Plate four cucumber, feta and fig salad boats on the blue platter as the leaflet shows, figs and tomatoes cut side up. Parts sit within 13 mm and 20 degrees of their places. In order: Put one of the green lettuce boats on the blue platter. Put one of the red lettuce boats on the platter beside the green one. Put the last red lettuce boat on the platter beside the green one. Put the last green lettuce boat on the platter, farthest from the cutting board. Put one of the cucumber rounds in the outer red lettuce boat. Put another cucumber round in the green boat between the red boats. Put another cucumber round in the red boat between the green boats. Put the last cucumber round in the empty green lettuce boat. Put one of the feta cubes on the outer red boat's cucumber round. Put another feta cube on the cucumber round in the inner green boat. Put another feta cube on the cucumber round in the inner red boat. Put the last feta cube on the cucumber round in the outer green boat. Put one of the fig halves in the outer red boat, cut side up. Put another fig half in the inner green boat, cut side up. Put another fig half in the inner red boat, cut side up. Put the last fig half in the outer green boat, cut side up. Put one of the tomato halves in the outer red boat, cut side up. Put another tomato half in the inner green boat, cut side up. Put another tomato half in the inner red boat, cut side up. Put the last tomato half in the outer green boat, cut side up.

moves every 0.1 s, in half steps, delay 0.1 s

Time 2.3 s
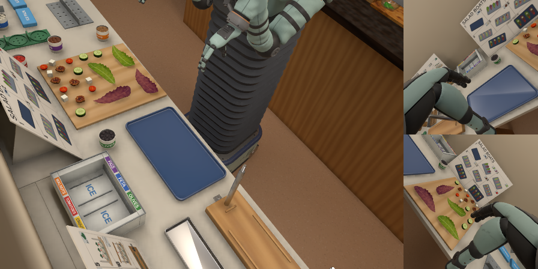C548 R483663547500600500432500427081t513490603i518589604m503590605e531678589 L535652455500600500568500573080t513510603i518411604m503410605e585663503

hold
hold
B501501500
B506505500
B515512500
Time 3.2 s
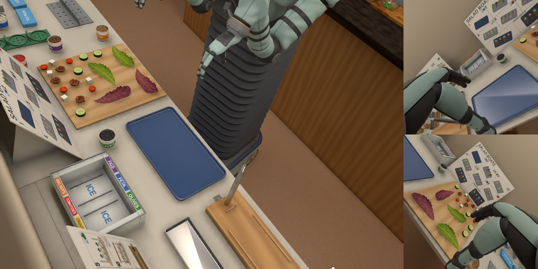C548 R482663532500600500432500427081t513490603i518589604m503590605e530678570 L533652440500600500568500573080t513510603i518411604m503410605e584663484

B548538499
B549539499
B549538500
L503496504 B547537500
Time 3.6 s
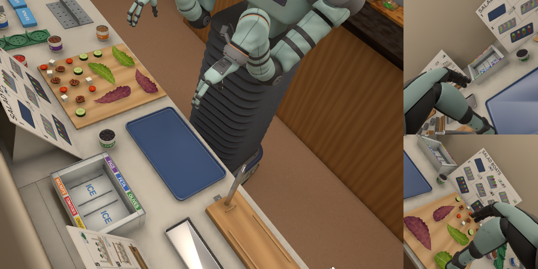C548 R480663508500600500432500427081t513490603i518589604m503590605e528678549 L531652415500600500568500573080t513510603i518411604m503410605e582663463

B543534499
B536529499
B529523500
B521516500
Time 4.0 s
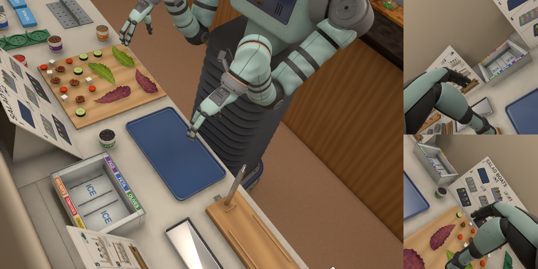C548 R478663483500600501432500427081t513490603i518589604m503590605e526678525 L529653390500600501569499573080t513510603i518411604m503410605e580663440

B512509500
hold
hold
hold
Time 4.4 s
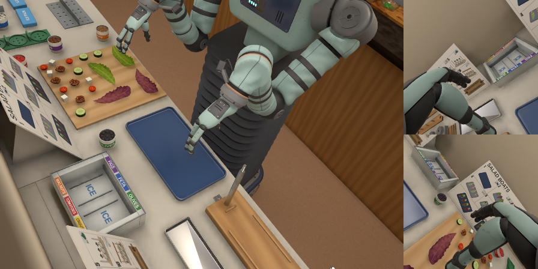C548 R477663476500600500432500427081t513490603i518589604m503590605e526678517 L528652383500600500569500573080t513510603i518411604m503410605e579663432

hold
hold
hold
hold
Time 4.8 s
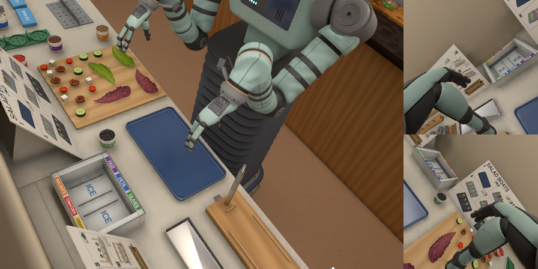C548 R477663476500600500432500427081t513490603i518589604m503590605e525678518 L528652384500600500568500573080t513510603i518411604m503410605e579663432

hold
hold
L515496490e513502482
L530498471e531504463
